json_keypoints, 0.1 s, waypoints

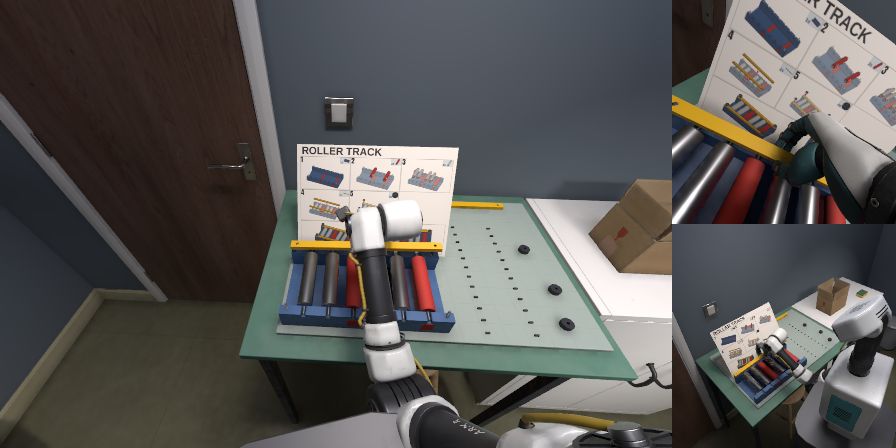R 527 -192 102, 5 16 -99, 96 -27 0, 18, tips 15 31 124, 24 64 125, 6 64 125, -10 43 56, -22 41 51. Base. Camera 72 -19 653, 69 -14 -71, -20 -98 0
{"arm": {"points": [521.0, -211.4, 219.8, 508.5, -186.7, 101.5, 545.1, -197.1, 101.6], "thumb": [14.9, 30.7, 124.3], "index": [23.8, 63.6, 125.4], "middle": [6.4, 63.8, 124.8], "ring": [-10.1, 43.1, 55.8], "little": [-21.9, 41.4, 51.2]}, "base": [0.0, 0.0, 0.000]}

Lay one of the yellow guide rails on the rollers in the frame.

{"arm": {"points": [520.8, -212.7, 208.5, 515.3, -190.6, 90.1, 537.8, -196.9, 90.1], "thumb": [16.0, 40.2, 122.3], "index": [22.8, 58.9, 124.1], "middle": [6.2, 58.2, 122.9], "ring": [-10.2, 43.4, 55.5], "little": [-21.5, 41.4, 51.2]}, "base": [-0.5, 0.8, 0.000]}
